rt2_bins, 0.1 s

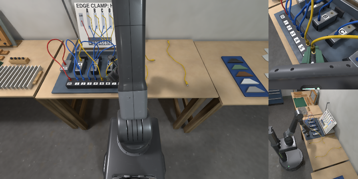R 425 163 915, 36 63 -69, 87 -49 1, 12. Base. Head 0 55. Camera -97 0 1514, 57 0 -82, 0 -100 0

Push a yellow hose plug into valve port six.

0 128 128 128 128 128 128 254 128 128 128 128 128
